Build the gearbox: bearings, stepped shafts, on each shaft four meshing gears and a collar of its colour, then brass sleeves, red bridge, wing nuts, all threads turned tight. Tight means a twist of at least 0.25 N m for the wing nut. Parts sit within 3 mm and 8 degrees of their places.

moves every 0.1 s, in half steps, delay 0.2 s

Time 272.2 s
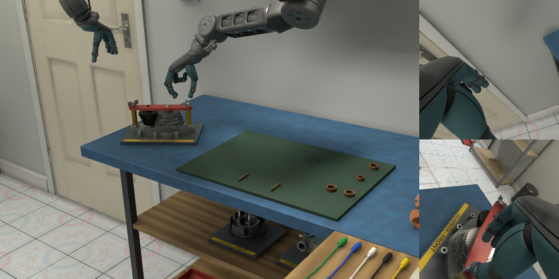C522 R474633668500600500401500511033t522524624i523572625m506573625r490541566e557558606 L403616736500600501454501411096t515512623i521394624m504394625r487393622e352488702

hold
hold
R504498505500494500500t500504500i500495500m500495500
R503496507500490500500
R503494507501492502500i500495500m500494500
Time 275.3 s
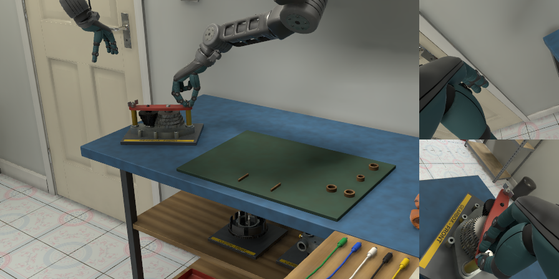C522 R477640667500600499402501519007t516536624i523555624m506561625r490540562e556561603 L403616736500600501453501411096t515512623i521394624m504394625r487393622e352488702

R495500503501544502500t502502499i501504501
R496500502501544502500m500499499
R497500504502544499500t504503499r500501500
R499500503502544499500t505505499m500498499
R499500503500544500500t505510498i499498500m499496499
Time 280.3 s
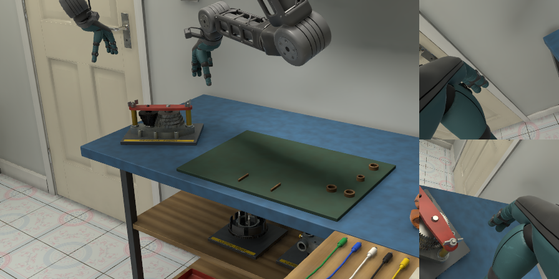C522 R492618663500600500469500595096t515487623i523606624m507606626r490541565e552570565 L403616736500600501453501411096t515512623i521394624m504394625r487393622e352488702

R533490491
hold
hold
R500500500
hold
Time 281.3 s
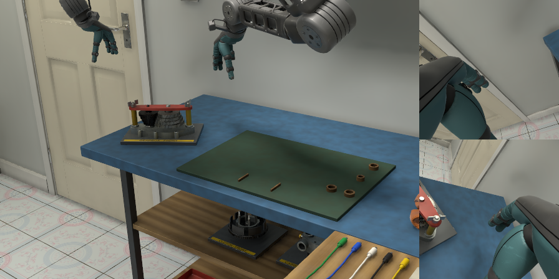C522 R506614659499600500469500595096t515487623i523606624m507606626r490541565e561562559 L403616737500600501454501411096t515512623i521394624m504394625r487393622e352488702

hold
hold
hold
hold
hold
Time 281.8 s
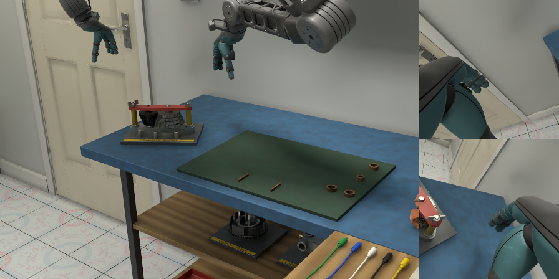C522 R506614659500600500469500595096t515487623i523606624m507606626r490541565e561562559 L403616736500600501454501411096t515512623i521394624m504394625r487393622e352488702

done
